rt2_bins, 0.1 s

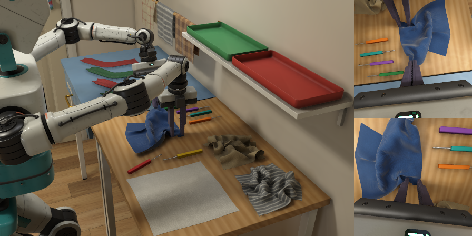R 574 -17 796, 0 1 -100, 99 -11 0, 27. L 559 154 829, 0 -40 -91, -100 0 -1, 2. Base. Camera 96 -1138 1554, 34 80 -50, 92 -39 0

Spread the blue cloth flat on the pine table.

0 128 128 126 128 128 128 202 128 128 128 128 128 128 250 128 128 128
